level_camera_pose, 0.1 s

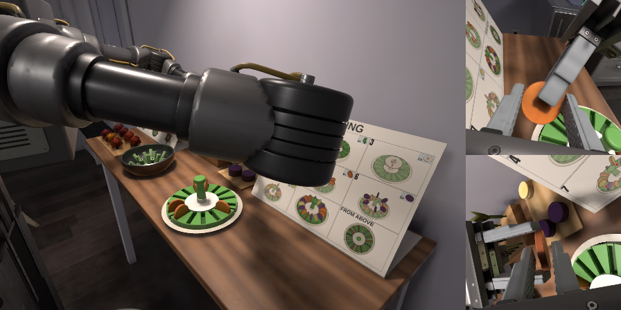R 7 327 714, 13 65 75, 24 71 -66, 20. L 6 326 732, 32 39 -86, -94 0 -34, 45. Base. Camera 497, -2 43 90, 100 4 0
R502582429513565575524571434020 L502582433532539414406500466045 B500500500

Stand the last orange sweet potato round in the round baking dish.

R502582429513565575524571434007 L502582433532539414406500466044
